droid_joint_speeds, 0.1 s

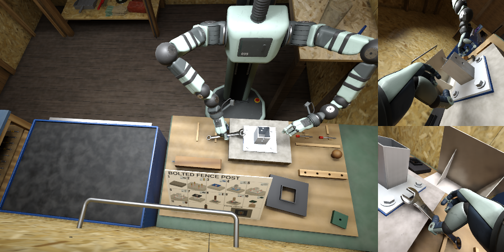R joints 122 36 34 123 10 30 -19, 494 -95 96, 7 43 -90, 99 4 9, 19, tips 14 17 91, 14 61 92, 6 36 62, -8 34 55. L joints 126 43 0 109 -53 -13 -85, 494 167 148, 30 -53 -79, -39 69 -61, 19, tips 14 -17 91, 14 -62 92, 5 -36 62, -8 -34 55. Torso joints 708. Base. Camera 889 -161 1136, -38 -12 -92, -10 99 -9

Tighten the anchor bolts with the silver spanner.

[0.00, 0.00, 0.00, 0.00, 0.00, 0.00, 0.00, 0.76, 0.000, 0.000, 0.000, 0.000, 0.000, 0.000, 0.000, 0.000, 0.000, 0.000, 0.000, 0.000, 0.00, 0.00, 0.00, 0.00, 0.00, 0.00, 0.00, 0.76, 0.000, 0.000, 0.000, 0.000, 0.000, 0.000, 0.000, 0.000, 0.000, 0.000, 0.000, 0.000, 0.000, 0.000, 0.000, 0.00]
